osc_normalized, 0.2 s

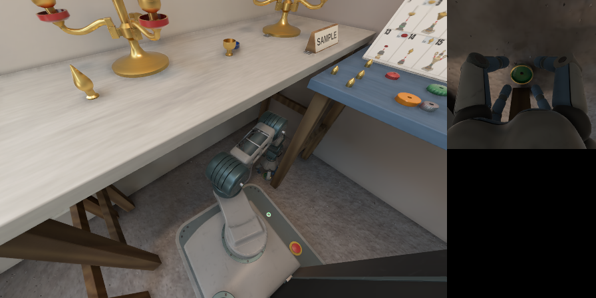R 313 -427 45, -3 0 -100, -64 -77 2, 71, tips 0 -45 157, 45 0 158, 0 45 158, -45 0 158. Base. Head -33 51. Camera 4 122 979, 53 -34 -77, -54 -84 0

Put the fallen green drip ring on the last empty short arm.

[-0.012, 0.000, -0.010, 0.000, 0.000, 0.000, 0.11, 0.000, 0.000, 0.000, 0.000, 0.000, 0.000, 0.000, 0.000, 0.000, 0.000, 0.000, 0.000, 0.000, 0.000, 0.000, 0.000, 0.000]
